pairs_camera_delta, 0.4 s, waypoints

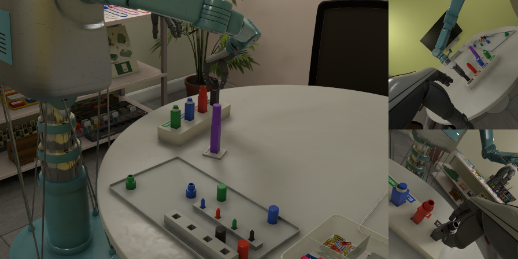R 73 -160 1705, -2 89 45, -82 -27 50, 35, tips 15 21 124, 21 72 125, 4 72 125. L -107 -354 1839, 17 94 28, -71 -8 70, 96, tips 15 12 123, 21 -106 124, 4 -106 125. Base. Camera 747, 2 -89 -45

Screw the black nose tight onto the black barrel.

R: position x=+2 y=+0 z=+0 rotation rx=+1.3 ry=-46.2 rz=-23.4 grip=+1 thumb thumb_x=+0 thumb_y=+0 thumb_z=+0 index index_x=+0 index_y=+0 index_z=+0 middle middle_x=+0 middle_y=+0 middle_z=+0 | L: position x=+0 y=+0 z=+0 rotation rx=-0.1 ry=+0.0 rz=+0.0 | base forward=+0 left=+0 turn_left=+0.0
